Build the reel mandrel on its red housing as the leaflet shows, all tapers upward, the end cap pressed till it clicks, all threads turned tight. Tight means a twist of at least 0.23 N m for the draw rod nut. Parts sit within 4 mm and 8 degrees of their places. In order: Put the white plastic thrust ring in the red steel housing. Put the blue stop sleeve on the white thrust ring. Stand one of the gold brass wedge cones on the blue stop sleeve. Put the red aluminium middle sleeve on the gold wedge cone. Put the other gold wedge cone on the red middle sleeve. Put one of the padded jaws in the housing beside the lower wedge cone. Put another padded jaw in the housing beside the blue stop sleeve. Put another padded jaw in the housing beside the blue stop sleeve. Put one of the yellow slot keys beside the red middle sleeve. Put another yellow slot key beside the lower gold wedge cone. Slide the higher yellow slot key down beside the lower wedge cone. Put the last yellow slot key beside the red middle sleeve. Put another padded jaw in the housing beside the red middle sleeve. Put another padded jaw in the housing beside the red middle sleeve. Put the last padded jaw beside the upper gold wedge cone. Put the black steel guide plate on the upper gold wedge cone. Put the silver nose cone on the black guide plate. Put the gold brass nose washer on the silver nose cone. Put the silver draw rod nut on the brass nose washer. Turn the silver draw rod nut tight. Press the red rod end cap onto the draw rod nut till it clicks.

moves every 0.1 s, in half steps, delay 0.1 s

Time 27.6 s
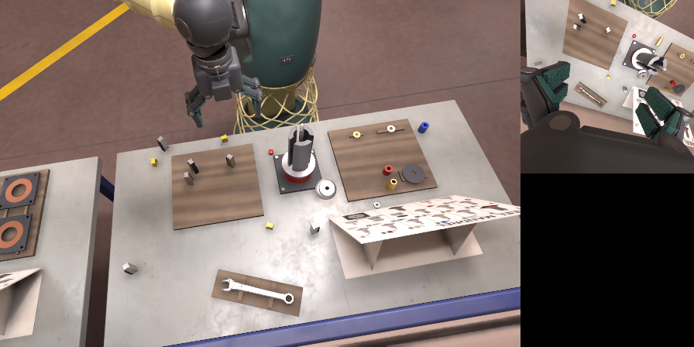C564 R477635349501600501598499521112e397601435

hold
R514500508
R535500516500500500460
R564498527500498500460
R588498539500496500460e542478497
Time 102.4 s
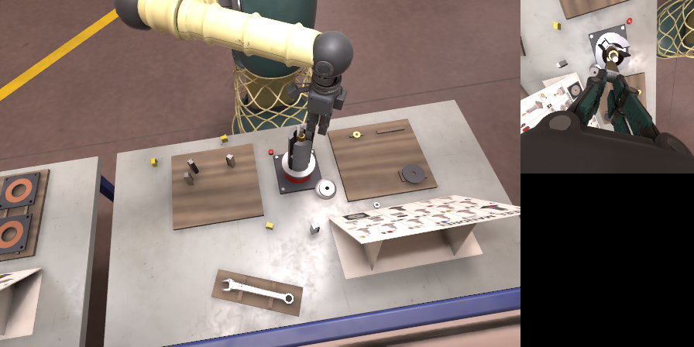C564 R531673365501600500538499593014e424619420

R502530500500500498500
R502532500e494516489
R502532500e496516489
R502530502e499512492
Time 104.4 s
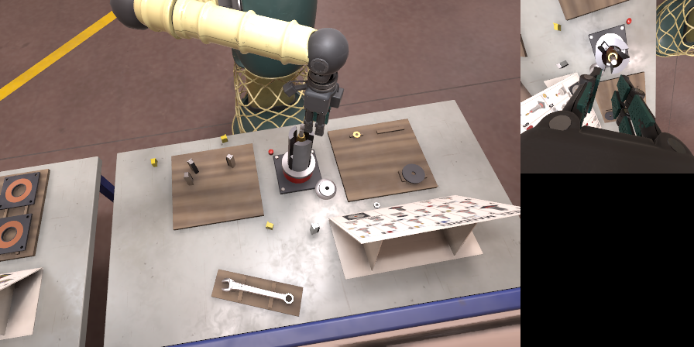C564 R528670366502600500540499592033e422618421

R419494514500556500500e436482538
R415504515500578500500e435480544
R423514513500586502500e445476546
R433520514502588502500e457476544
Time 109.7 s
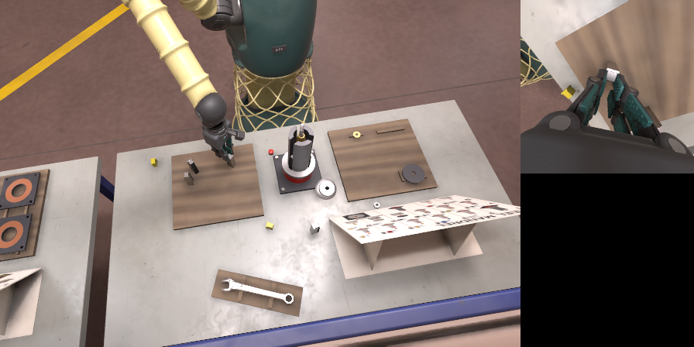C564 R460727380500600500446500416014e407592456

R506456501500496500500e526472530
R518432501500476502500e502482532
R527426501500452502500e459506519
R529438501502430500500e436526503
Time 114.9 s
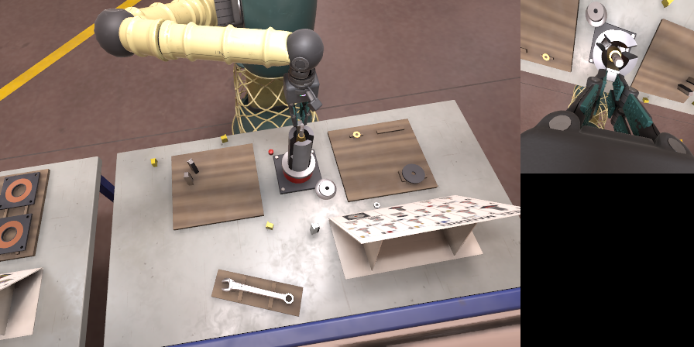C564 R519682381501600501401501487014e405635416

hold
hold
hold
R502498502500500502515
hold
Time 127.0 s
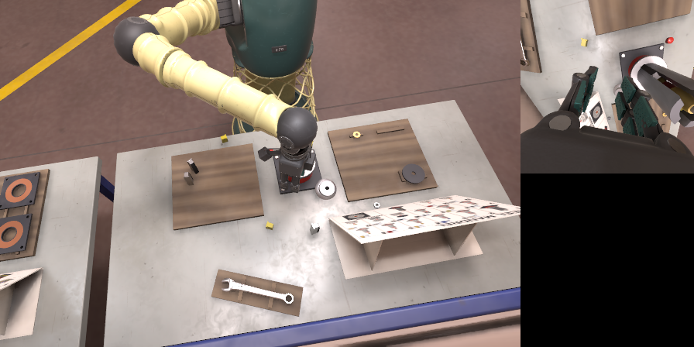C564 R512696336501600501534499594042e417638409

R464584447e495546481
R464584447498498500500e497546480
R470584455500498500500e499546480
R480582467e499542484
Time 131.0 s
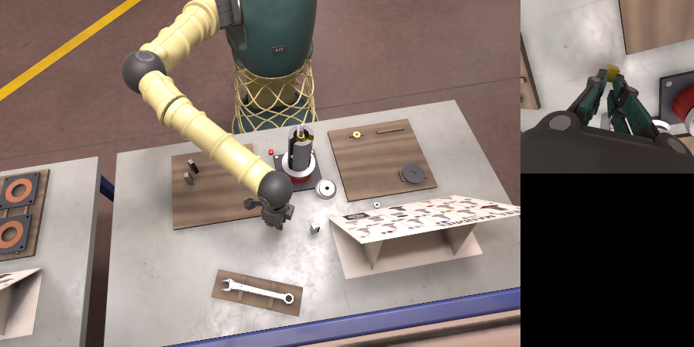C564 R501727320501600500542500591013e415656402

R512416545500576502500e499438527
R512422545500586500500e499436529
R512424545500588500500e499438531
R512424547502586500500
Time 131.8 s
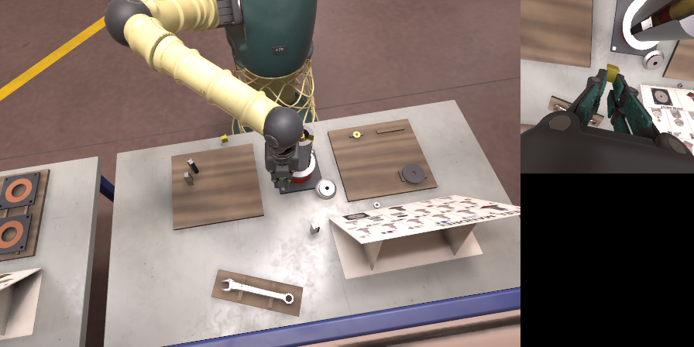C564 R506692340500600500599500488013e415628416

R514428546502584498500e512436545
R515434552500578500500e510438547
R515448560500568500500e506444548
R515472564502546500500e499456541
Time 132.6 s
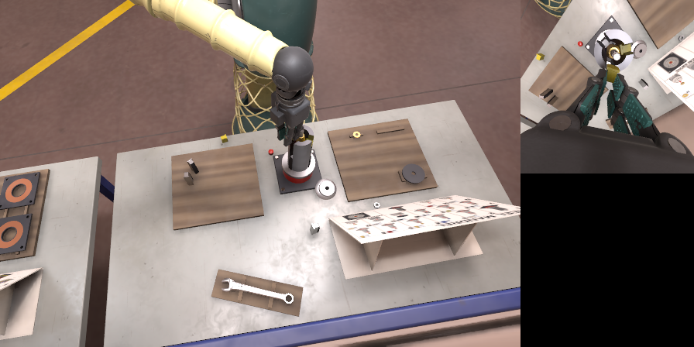C564 R512677362500600501562500421013e416606433

R500506502
R500500502500500500500
hold
hold
R502506500
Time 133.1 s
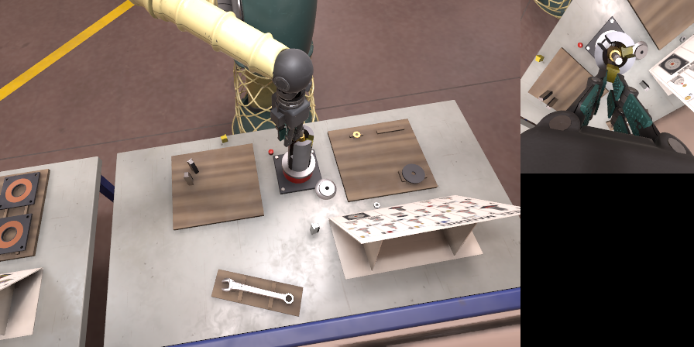C564 R512679362500600501561500421013e416606433

R502512502
R502516502498500502500
R502516500
R502516500
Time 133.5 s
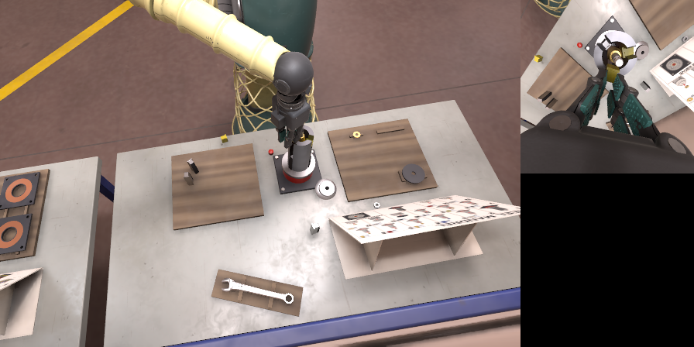C564 R512681362500600500561501421013e417607433

R500518500e495508493
R498512500
hold
hold
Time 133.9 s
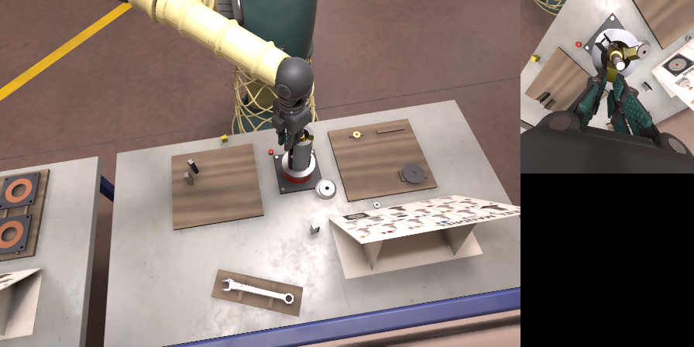C564 R512685362499600500561500421013e416608432

hold
R500500500500500500515
hold
hold
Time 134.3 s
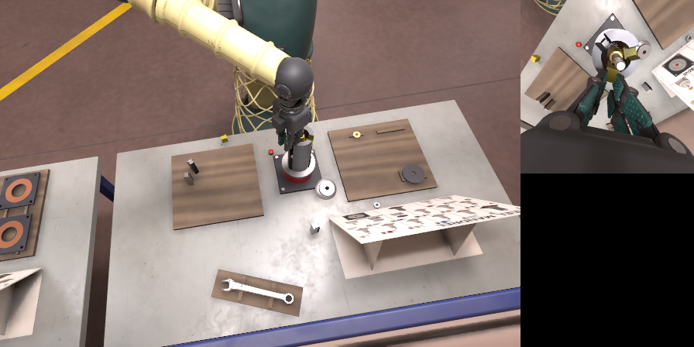C564 R512685362499600500561500421014e416608432

hold
R502498500
R502480500
R502462502
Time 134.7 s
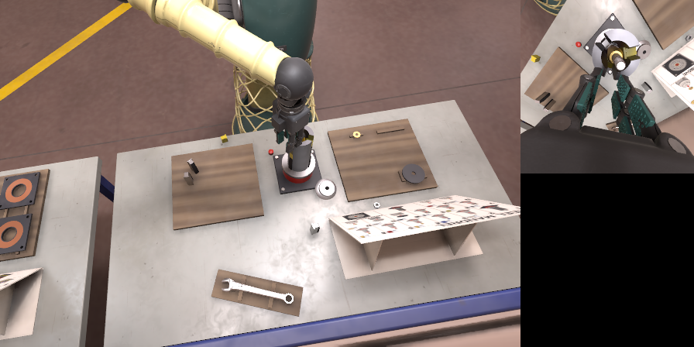C564 R512684362499600500561500421028e416608432

R509452507e510486510
R522454510499502504540e524484508
R544470517501508516540e568476504
R563488525505514530540e609474499
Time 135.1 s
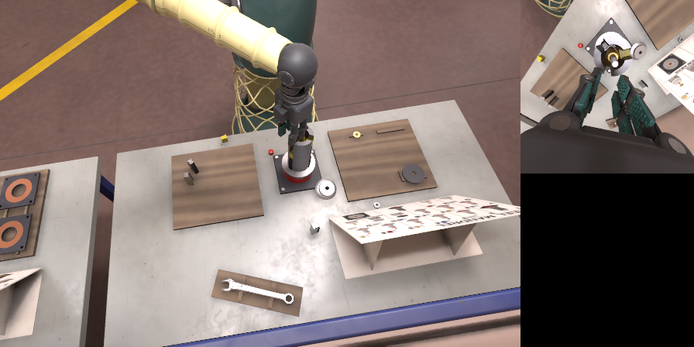C564 R514675363498600500561501421033e419604434

R577498531507516539526e636484488
R579504535510518545500e652494488
R571522532512520547500e658508487
R562542528514520544500e648524484
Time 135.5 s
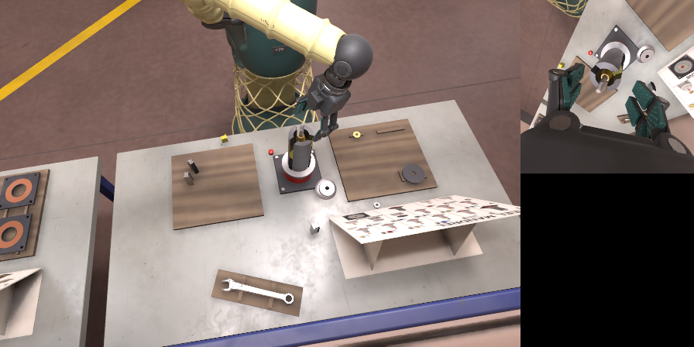C564 R529674370472596507548520415080e447601432

R544560521512518536500e619532485
R522568512511512527500e591532488
R507558505507506515500e553524491
R502542502e521514490
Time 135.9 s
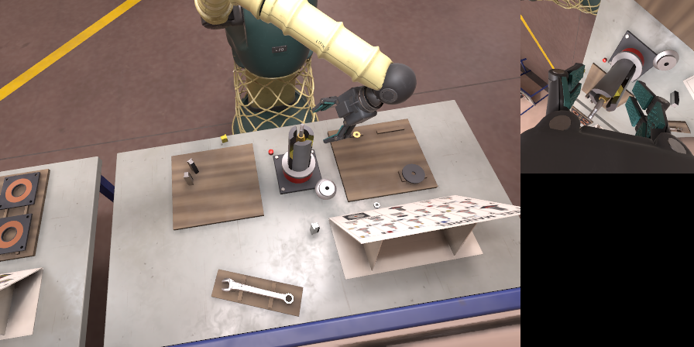C564 R539686374449583521529540413080e474607429

R500524500e503506493
R498508500500500500500e499502496
hold
hold
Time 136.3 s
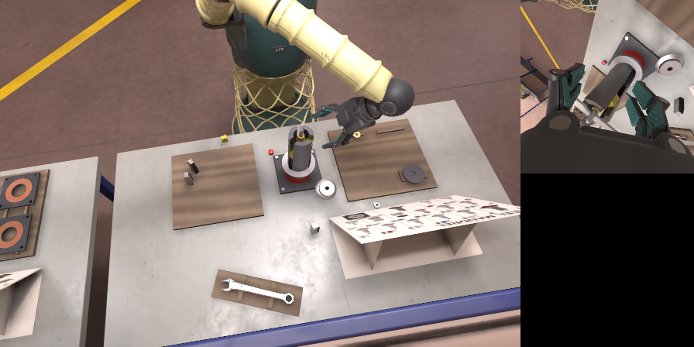C564 R539692374447582522527541413080e476609428

R492500503
R483502507
R477500510
R477500510
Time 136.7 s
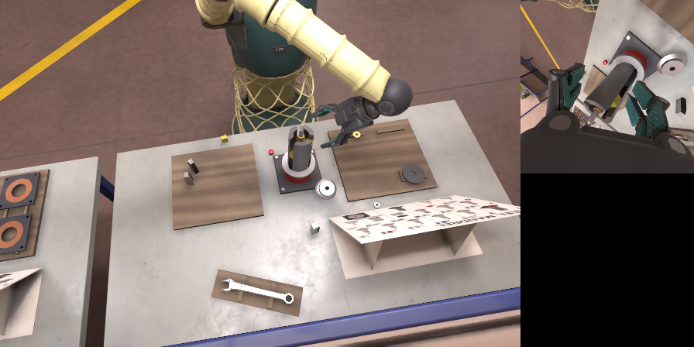C564 R538692375447582522527541413080e475608428

R483498507
R489498506
R490500504
R492500503
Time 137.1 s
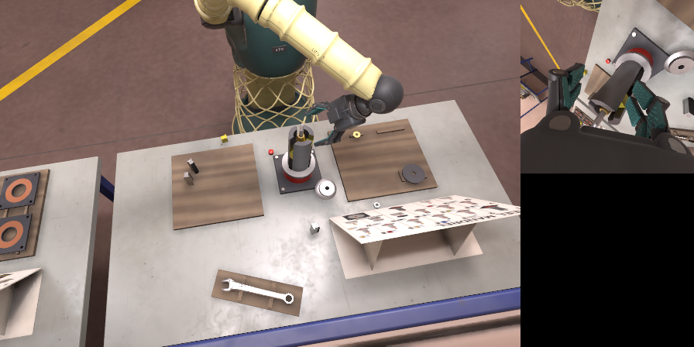C564 R534692377447582522527541413080e471606429

R494500503e487502498
R496500503
R496498501
R496496503
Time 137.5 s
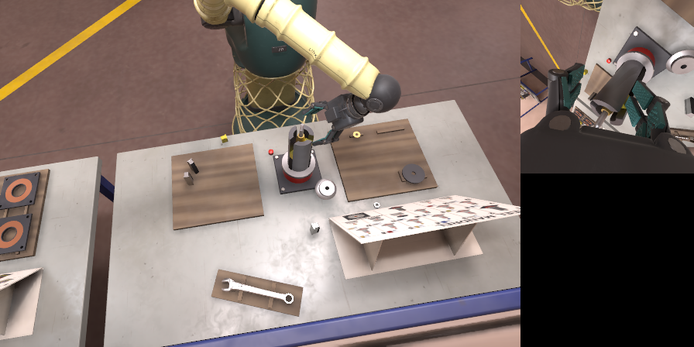C564 R532692377447582522528541413080e469606429

R498496502500502500500
R498496502
hold
hold
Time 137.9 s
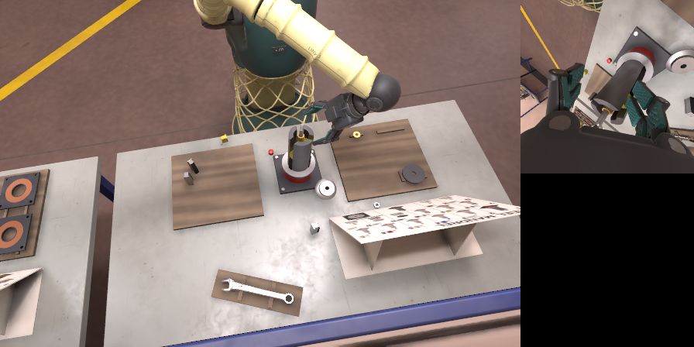C564 R532691377447582522528541413081e469605429

R504500499
R510504496
R519504493
R525502490
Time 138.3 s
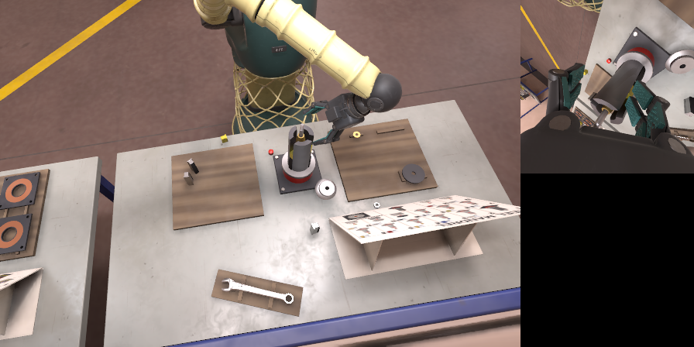C564 R533691377447582522527541413080e470606429

R527500489
R527500491
R517500495
hold
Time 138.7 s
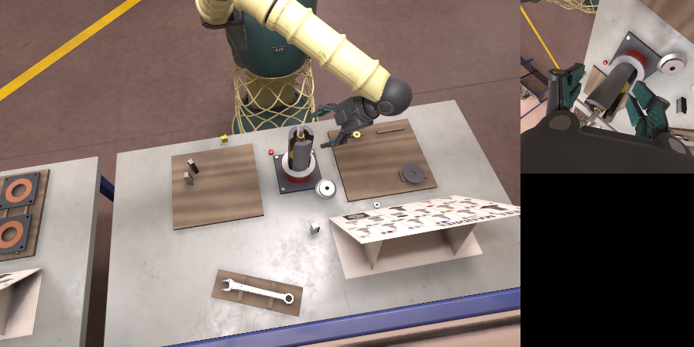C564 R539692375447582523527541413080e476608428

hold
hold
hold
R500478500e492496501
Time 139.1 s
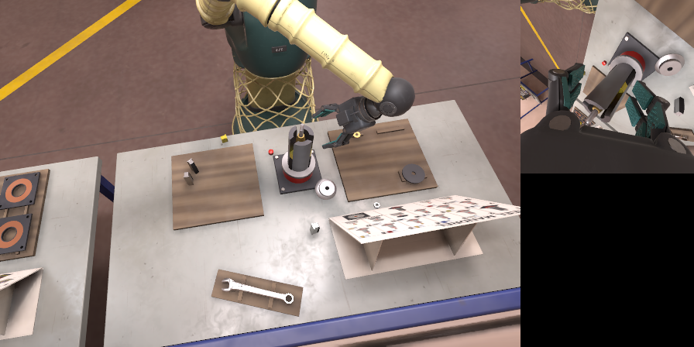C564 R539692374447582523527541413080e477609428

R498450500500500500462e494484513
R494424503500500498500e507460541
R487408506e498454547
R468404514497500496500e457460534
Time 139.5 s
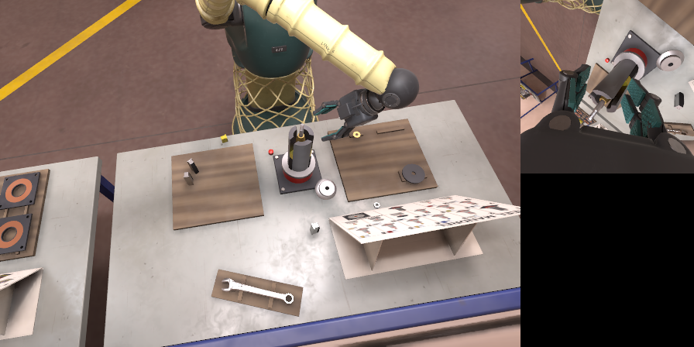C564 R539682374448582523527541413052e477604432

R442420516497500494500e426460529
R417442523496500490500e405456535
R406462531496500489500e389456540
R400482534496500489500e383464541
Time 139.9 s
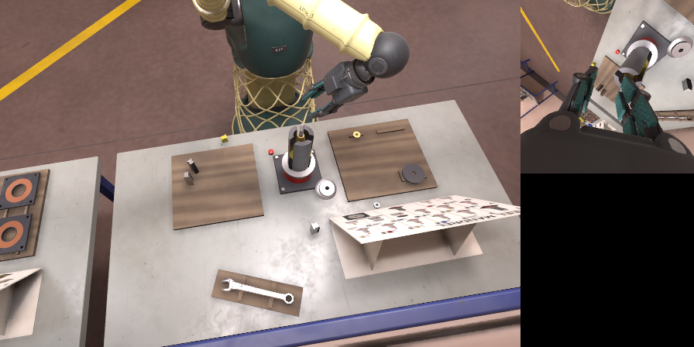C564 R527665378452585520529537412042e462595440

R398494532494502489500e379474541
R398500532494502489500e377482542
R398498532496500487500e378488544
R398498532496500487500e376494548
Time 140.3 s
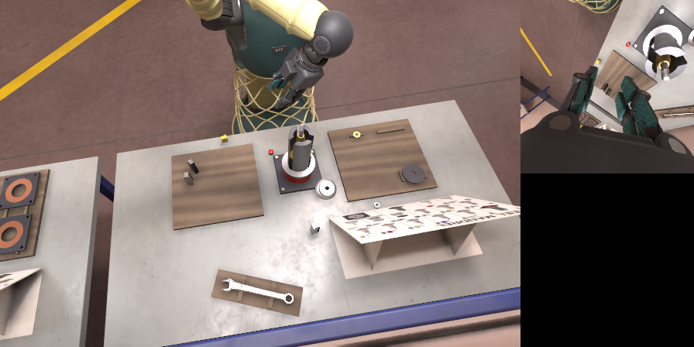C564 R505663386460590516532530410042e436588450

R398498532496502487500e377504550
R398498532496502487500e379512552
R398500534496500489500e377518554
R398504534494500489500e380526556
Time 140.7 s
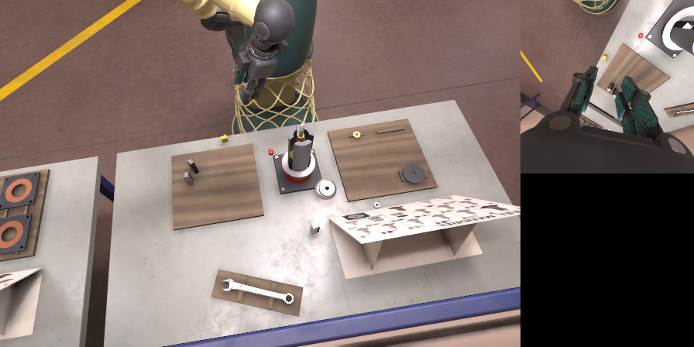C564 R482663393470595512534523409042e408589461

R400510532496500489500e382536555
R406530529496500487500e387548548
R417552525496500487500e390560535
R440576519496500489500e390590497
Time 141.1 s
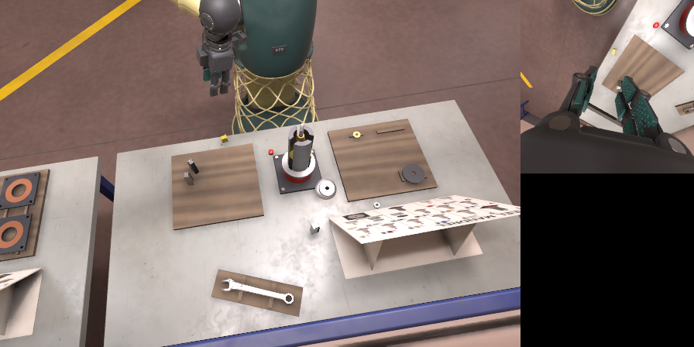C564 R460666400480598508537515408042e382597473

R466594512496500489500e392620464
R482606503496502489500e416612460
R494608501496502487500e443584474
R502604502494500487500e461560485
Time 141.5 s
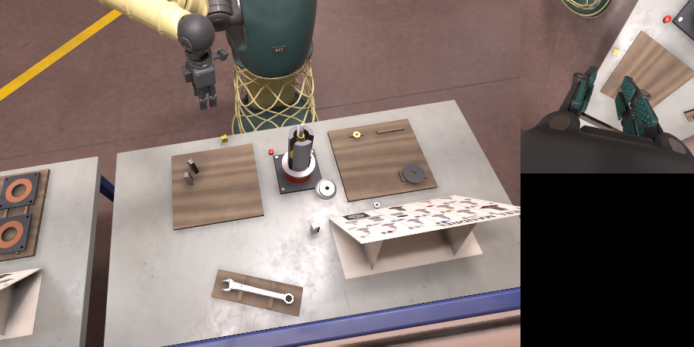C564 R451686403489599505537508408042e359619469

R504606501494500489500e469554485
R502608500496500490500e477548484
R500608500499500492500e482544481
R502598500499500494500e490536477
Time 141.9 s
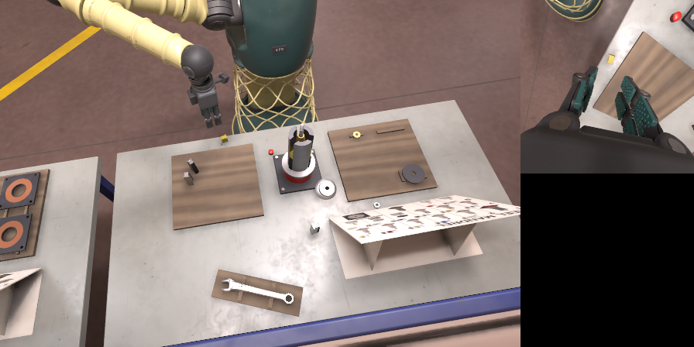C564 R451710403497600501537502407042e352632465

R502586500497500496500e494530479
R500566500e495522485
R500544502e500514488
R502522502
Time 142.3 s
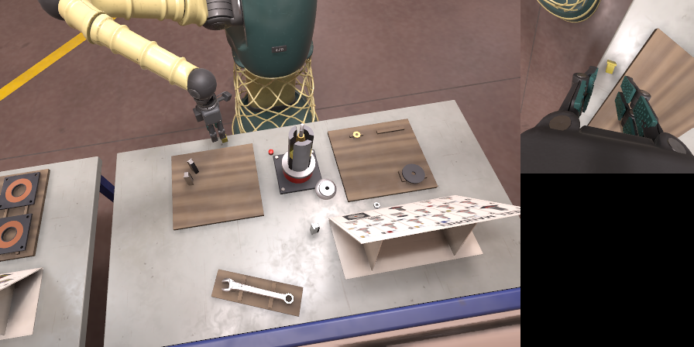C564 R451729403500600500537500407042e351638461

hold
hold
hold
R500500500
R500504500
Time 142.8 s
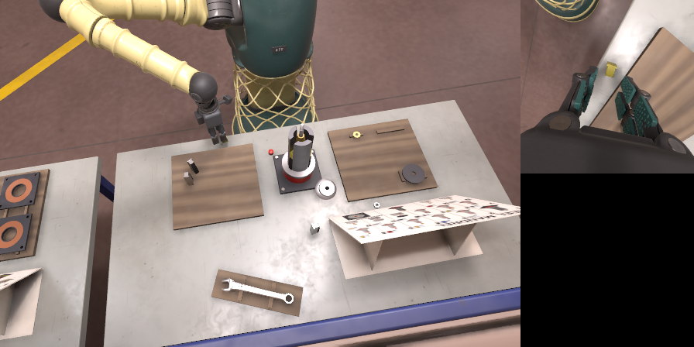C564 R451732403500600500537500407042e351639460

R500508500
R500510500
R500510500
R500510502
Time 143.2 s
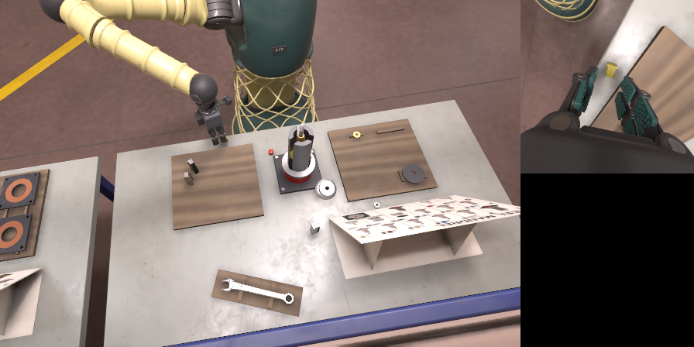C564 R451734403500600500537500407042e351639459

R502512502
R502512500
R500510500
R500510500
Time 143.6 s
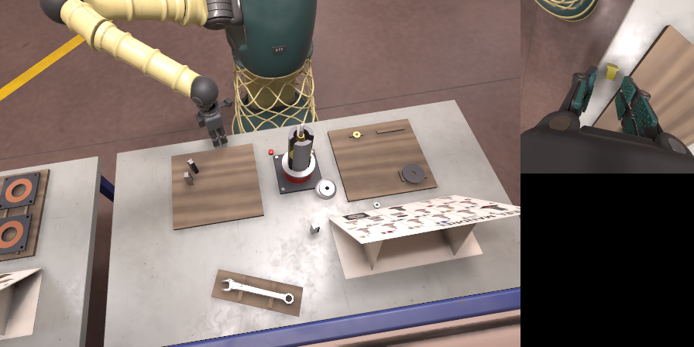C564 R451736403500600500537500407042e352639458

R500510502
R500512500
R500508500
hold
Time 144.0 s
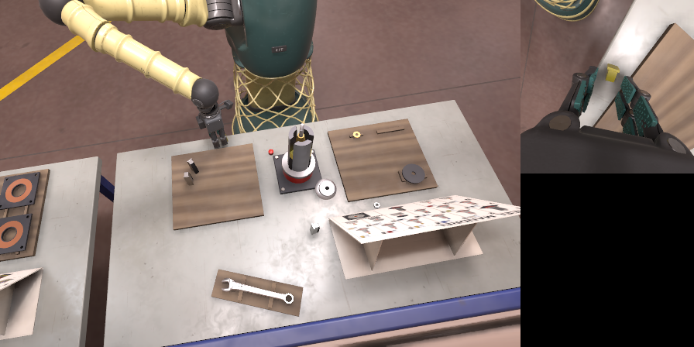C564 R451739403500600500537500407042e352640458

R502500502
hold
hold
R500498500500502500467
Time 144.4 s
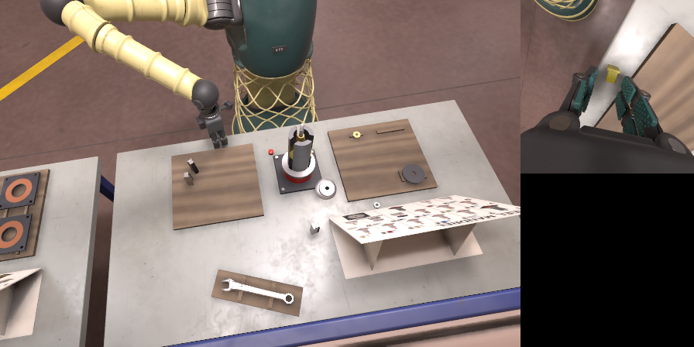C564 R451739403500600500537500407042e352640457

hold
R502500500
hold
hold
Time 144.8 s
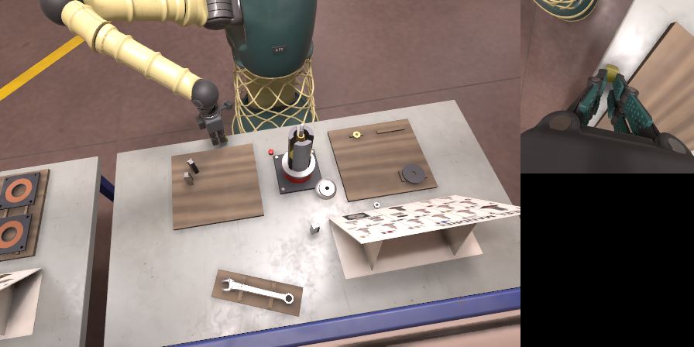C564 R451739403500600500536500407013e352640457

hold
R500500500500500500495
R500500500500500500504
hold
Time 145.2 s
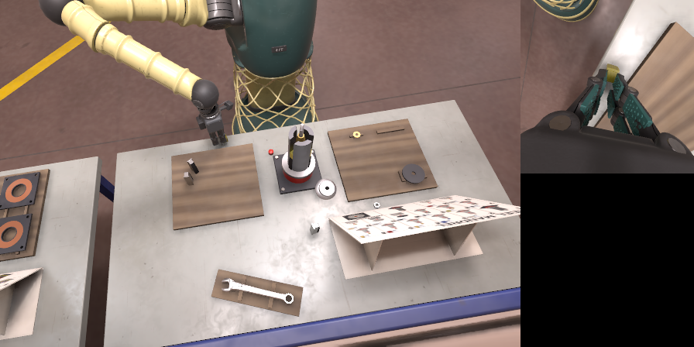C564 R451739403500600500536500407013e352640457

hold
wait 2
R504478499e497498505
R508452499500496500500e500490510
R521430494500476500500e513478504
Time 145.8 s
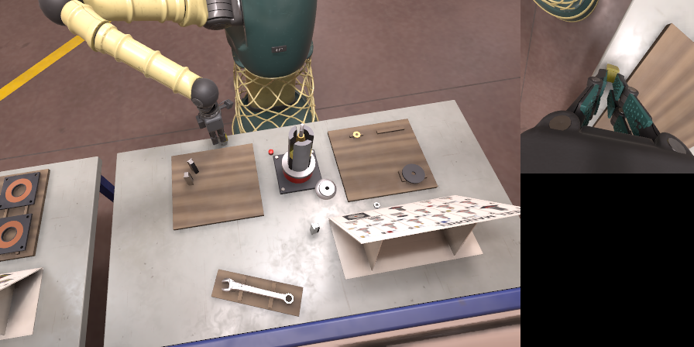C564 R451736403500600500537500407013e352640458

R537420490500454502500e523468494
R544430486500432502500e529474481
R548446485502416502500e529484470
R544460486502412500500e527492471
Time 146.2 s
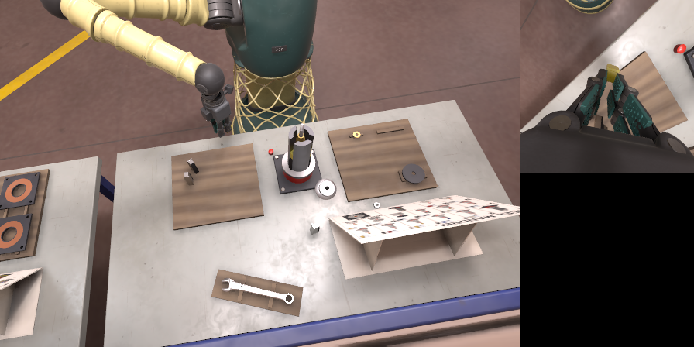C564 R459720401499600500571500429013e356634457

R540464487500410500500e524496474
R538464487500410500500e521498472
R539466489500410500500e523500472
R540466487500410500500e523500472
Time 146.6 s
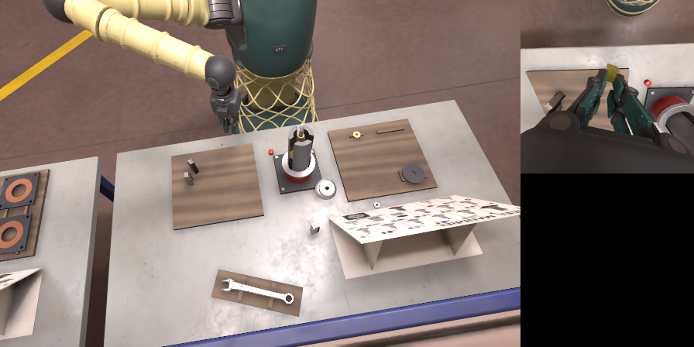C564 R468712398499600500600501490013e361633450

R540466487500410500500e525502471
R541464489500408500500e525502471
R539464489500408502500e525502471
R539464489500410500500e525504471
